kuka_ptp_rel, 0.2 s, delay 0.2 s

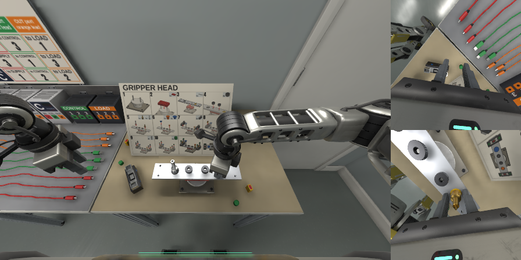R joints 74 33 -94 124 -109 87 24, 310 -81 937, 0 0 -100, 92 -39 0, 33. L joints 89 90 -100 130 -97 82 163, 301 350 990, 0 0 -100, 84 54 0, 34. Torso joints 490. Base. Head 0 49. Camera 118 0 1360, 66 0 -75, 0 -100 0

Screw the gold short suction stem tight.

R: GRIP(0.2)
